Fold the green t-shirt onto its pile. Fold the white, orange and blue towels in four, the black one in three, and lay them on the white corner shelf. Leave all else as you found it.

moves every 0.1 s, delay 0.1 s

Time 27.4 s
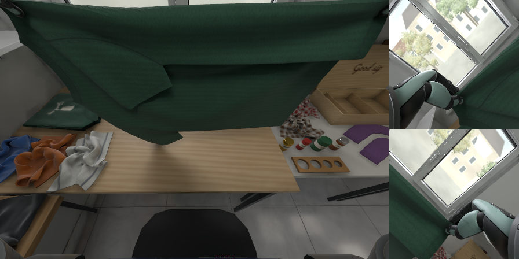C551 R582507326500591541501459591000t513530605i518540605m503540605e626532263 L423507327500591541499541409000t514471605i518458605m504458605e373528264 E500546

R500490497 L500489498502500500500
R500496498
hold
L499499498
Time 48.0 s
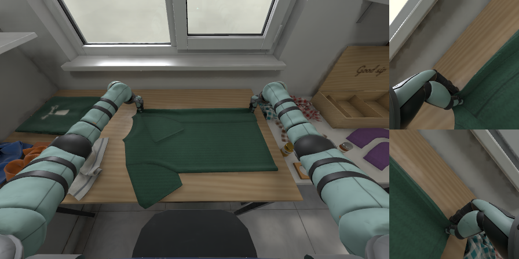C551 R581628389500600494500506600000t513530605i518541605m503540605e585581295 L423628390500600493500493400000t513471605i518459605m504458605e411580296 E500546

R500498507503500500500 L500498507504500500500
hold
L500498499
hold
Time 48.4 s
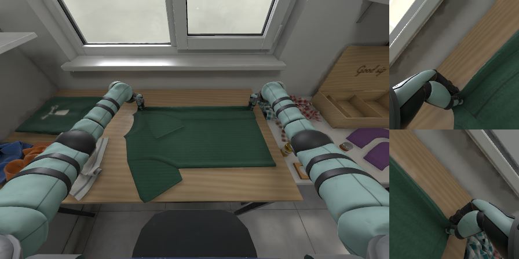C551 R582628393500600498500502600000t513530605i519540605m503540605e582579297 L423628394500600498500498400000t513471605i518459605m504458605e414578298 E500546

R500499499
hold
hold
hold
hold
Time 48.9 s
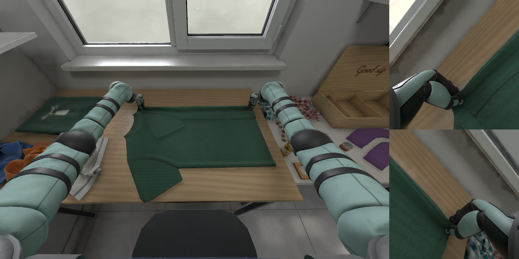C551 R582628394500600498500502600000t513530605i519540605m503540605e582578298 L423628394500600498500498400000t513471605i518459605m504458605e414579298 E500546

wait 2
Rt505535480i496478487m501491494 Lt505463480i497522487m501510494
Rt502515493i499496497m500506499 Lt502483492i499502498m500496498
Rt500490499i500519501m500518501 Lt500508499i500481501m500479500
Rt499480500i500524501m500526501 Lt500519500i500476501m501478501
Rt499476500i499524499m500522500 Lt500524500i500476499m501482500
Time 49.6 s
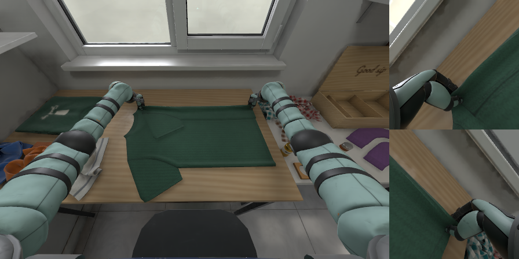C551 R582628393500600498500502600010t514528603i519550606m503551605e582579298 L423628394500600498500498400011t513471604i518449606m503446605e414579298 E500546

Rt499485500i499514499 Lt500515500i500486499m501489500
Rt500495500i499505499 Lt500505500i500495499
Rm500501500 Lm500498500
hold
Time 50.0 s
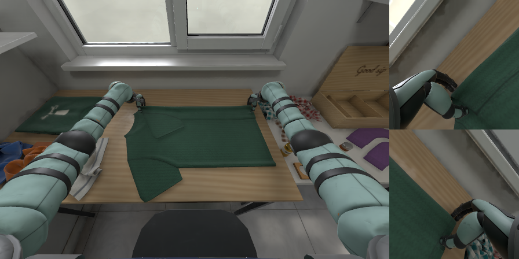C551 R582628393500600498500502600046t513510604i518568605m503569605e582579297 L423628394500600498500498400046t513490605i518432605m503432605e414579298 E500546

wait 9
R499496498502500500500 L500496499502500500500
R499491498505500500500 L500492499504500500500
R500486498506500500500 L500486498506500500500
R501482497506500500500 L500481498506500500500
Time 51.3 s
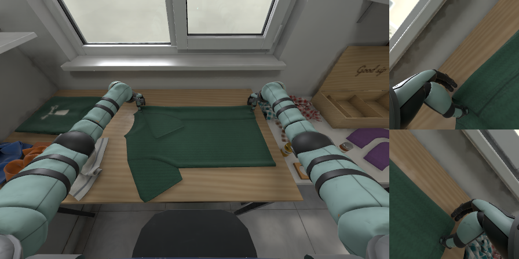C551 R581627394500600502500498600045t513510604i518568605m503568605e584580296 L423627394500600501500501400046t513490605i518432605m503432605e413579297 E500546

R500479497505500500500 L501479497505500500500
R500478497504500500500 L500479497504500500500
R500480494503500500500 L500479495503500500500
R500481491 L500481490
